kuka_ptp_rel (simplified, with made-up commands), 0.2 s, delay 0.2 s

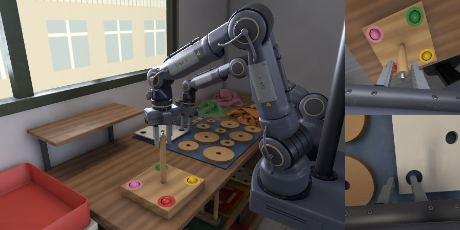R joints -8 68 -25 49 14 66 82, 654 -177 50, 0 17 -98, 100 0 0, 32. L joints -18 18 -27 101 -13 61 150, 433 291 205, -1 0 -100, -47 -88 1, 34. Torso joints 497. Base. Camera -85 923 591, 57 -75 -34, -80 -60 0

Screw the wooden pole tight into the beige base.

L: PTP_REL {A1 0.19, A2 0.23, A3 0.04, A4 -0.35, A5 0.35, A6 0.41, A7 -0.08}
L: GRIP(28.0)
